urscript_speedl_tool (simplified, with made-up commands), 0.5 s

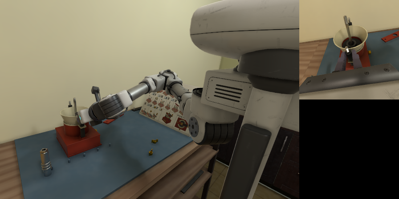R -265 290 585, -68 50 54, 62 -1 79, 19. Base. Camera 1362, 2 30 95, 100 -7 0

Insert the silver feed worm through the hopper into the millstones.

speedl(in_tool([0.001, -0.001, -0.001, 0.00, 0.00, 0.00]), a=5)
rq_move(164)
set_base([0.000, 0.000, 0.000])
